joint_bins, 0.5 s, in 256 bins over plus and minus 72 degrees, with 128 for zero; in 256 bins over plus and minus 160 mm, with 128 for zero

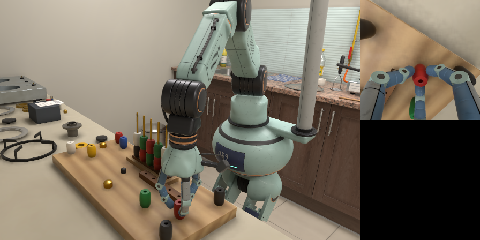R joints -22 40 81 -3 53 24, 528 223 64, 0 0 -100, 100 0 0, 25, tips 0 -19 147, 18 10 147, -18 11 147. Torso joints 279. Base. Camera 909 625 450, -64 -70 -31, -74 67 4

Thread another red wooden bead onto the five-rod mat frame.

128 125 127 128 132 128 12 128 134 124 119 123 122 137 123 122 128 128 128 128
